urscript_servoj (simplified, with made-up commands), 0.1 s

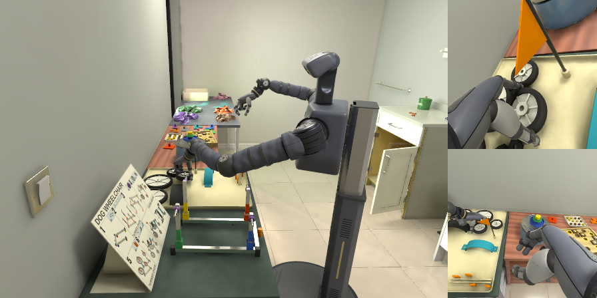R joints 117 82 -104 105 111 -58 25, 511 -331 1126, -5 50 -87, 100 9 0, 27, tips 15 25 125, 24 68 125, 6 67 125, -10 40 66, -22 39 60. L joints 63 10 -66 56 42 -55 26, 708 27 844, 0 0 -100, -94 33 0, 93, tips 14 7 124, 24 -103 125, 6 -99 126, -10 -40 61, -20 -39 55. Torso joints 693. Base. Camera -15 1279 1523, 35 -87 -35, -93 -37 1
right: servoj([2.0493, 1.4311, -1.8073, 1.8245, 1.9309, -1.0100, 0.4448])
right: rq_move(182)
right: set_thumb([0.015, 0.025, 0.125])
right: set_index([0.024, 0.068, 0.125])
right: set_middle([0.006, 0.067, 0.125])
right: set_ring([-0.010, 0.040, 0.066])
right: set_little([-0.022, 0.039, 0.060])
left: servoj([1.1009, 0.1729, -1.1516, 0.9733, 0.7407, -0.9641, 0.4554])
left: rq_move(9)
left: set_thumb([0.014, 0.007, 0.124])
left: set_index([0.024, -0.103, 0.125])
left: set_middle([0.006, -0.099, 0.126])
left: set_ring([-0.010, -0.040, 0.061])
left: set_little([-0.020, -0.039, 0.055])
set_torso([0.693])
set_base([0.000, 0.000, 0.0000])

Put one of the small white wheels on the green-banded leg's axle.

right: servoj([2.0490, 1.4304, -1.8076, 1.8236, 1.9310, -1.0096, 0.4443])
right: rq_move(181)
right: set_little([-0.021, 0.039, 0.060])
left: servoj([1.1210, 0.1815, -1.1394, 1.0011, 0.7500, -1.0025, 0.4566])
left: rq_move(49)
left: set_thumb([0.015, -0.012, 0.127])
left: set_index([0.023, -0.095, 0.127])
left: set_middle([0.006, -0.090, 0.126])
left: set_ring([-0.010, -0.040, 0.059])
left: set_little([-0.020, -0.039, 0.053])
